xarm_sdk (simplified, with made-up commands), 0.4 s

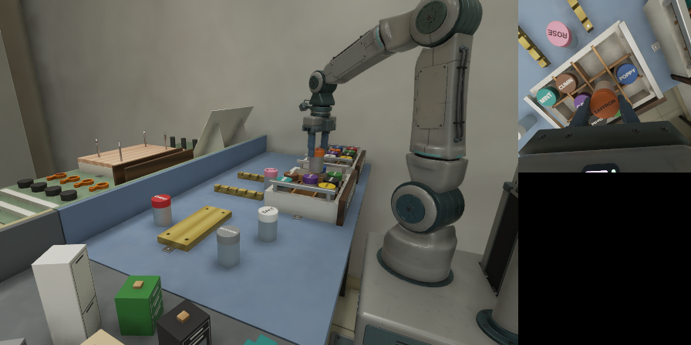R 361 -222 159, 0 -1 -100, -51 -86 0, 47. Base. Camera 181 673 363, 38 -87 -30, -91 -41 2
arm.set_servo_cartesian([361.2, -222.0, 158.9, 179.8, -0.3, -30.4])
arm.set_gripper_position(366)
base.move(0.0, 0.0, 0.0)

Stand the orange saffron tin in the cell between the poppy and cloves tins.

arm.set_servo_cartesian([361.3, -222.0, 99.2, 179.8, -0.3, -30.4])
arm.set_gripper_position(292)
